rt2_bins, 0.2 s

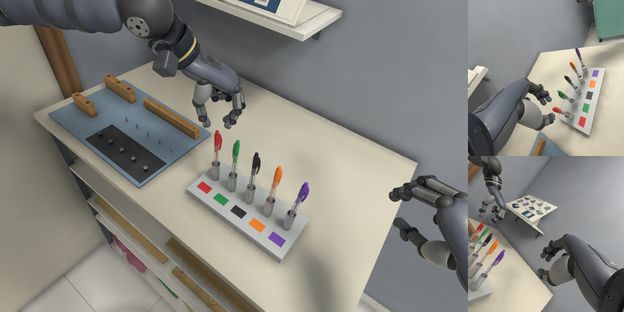R 537 -258 241, 55 49 -68, 50 46 73, 22, tips 15 28 125, 23 66 125, 7 66 126, -10 40 66, -21 39 60. L 545 81 203, 0 0 -100, -76 65 0, 24, tips 15 -27 125, 24 -66 125, 7 -66 125, -10 -40 66, -22 -39 59. Base. Camera 214 -182 553, 58 38 -72, 61 -79 8

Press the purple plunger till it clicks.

0 128 128 128 128 128 128 197 128 128 128 128 128 128 128 128 128 128 128 128 128 128 128 128 125 128 128 128 137 190 128 128 128 128 128 128 128 128 128 128 128 128 128 128 128 128 128 128
